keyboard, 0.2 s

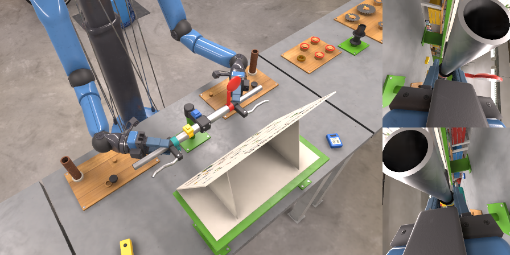R -133 804 544, 99 0 -14, 1 100 0, 32. L 114 803 727, -15 0 -99, 0 -100 0, 32. Base. Camera 973, -5 79 61, 100 6 0

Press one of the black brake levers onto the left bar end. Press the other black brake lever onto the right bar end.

R> a4 s2 x32 L> d3 w2 x32
